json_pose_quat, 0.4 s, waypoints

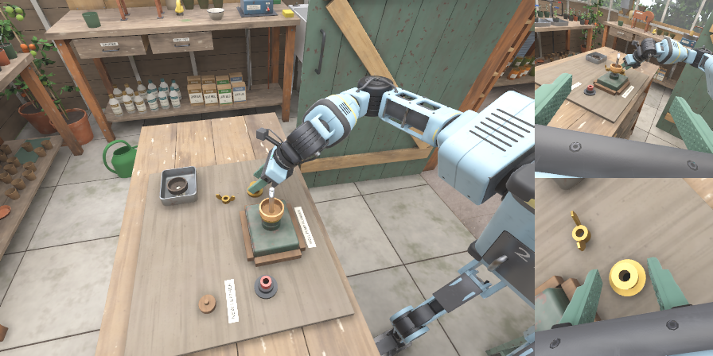R 472 -560 56, 48 -36 -80, -62 -79 -1, 52. L 413 92 293, 15 -99 -7, -99 -15 0, 110. Base. Camera 677 -74 604, -31 -63 -71, -90 44 1
{"right": {"position": [0.472, -0.560, 0.056], "rotation": [0.098, 0.895, -0.311, 0.304], "gripper": 0.052}, "left": {"position": [0.413, 0.092, 0.293], "rotation": [0.443, 0.555, -0.476, 0.518], "gripper": 0.110}, "base": [0.000, 0.000, 0.000]}

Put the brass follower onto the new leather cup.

{"right": {"position": [0.475, -0.563, 0.046], "rotation": [0.097, 0.895, -0.311, 0.305]}}
